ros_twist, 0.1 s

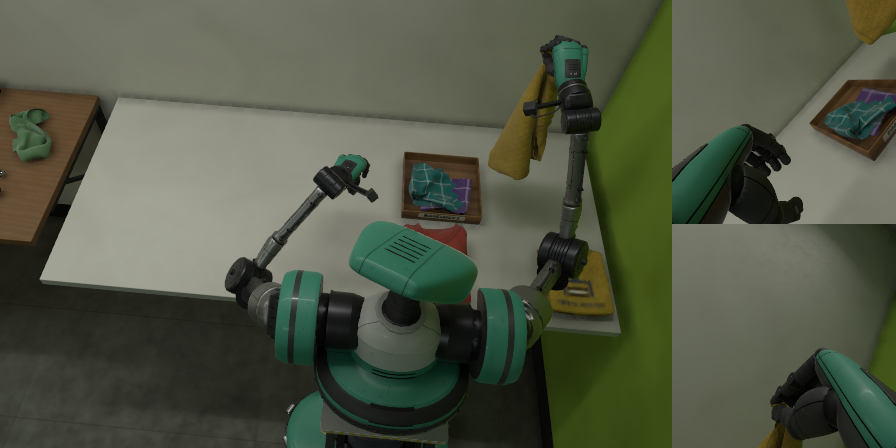R 647 -294 1402, 87 14 -47, 47 5 88, 0, tips 14 37 124, 21 48 125, 3 49 127, -13 47 121, -27 49 109. L 528 107 1017, 25 -9 -96, -90 33 -27, 40, tips 15 -19 124, 21 -74 125, 4 -74 125, -13 -75 122, -28 -77 109. Base. Camera -479 103 2262, 57 3 -82, 9 -100 2

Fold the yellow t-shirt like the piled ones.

right_twist: {linear: {x: 0.000, y: 0.000, z: 0.000}, angular: {x: 0.00, y: 0.00, z: 0.00}}
right_gripper: {position: 0.000}
right_thumb: {thumb_x: 0.000, thumb_y: 0.000, thumb_z: 0.000}
right_index: {index_x: 0.000, index_y: 0.000, index_z: 0.000}
right_middle: {middle_x: 0.000, middle_y: 0.000, middle_z: 0.000}
right_ring: {ring_x: 0.000, ring_y: 0.000, ring_z: 0.000}
right_little: {little_x: 0.000, little_y: 0.000, little_z: 0.000}
left_twist: {linear: {x: 0.000, y: 0.000, z: 0.000}, angular: {x: 0.00, y: 0.00, z: 0.00}}
left_gripper: {position: 0.040}
left_thumb: {thumb_x: 0.000, thumb_y: 0.000, thumb_z: 0.000}
left_index: {index_x: 0.000, index_y: 0.000, index_z: 0.000}
left_middle: {middle_x: 0.000, middle_y: 0.000, middle_z: 0.000}
left_ring: {ring_x: 0.000, ring_y: 0.000, ring_z: 0.000}
left_little: {little_x: 0.000, little_y: 0.000, little_z: 0.000}
cmd_vel: {linear: {x: -0.051, y: 0.206}, angular: {z: -0.02}}
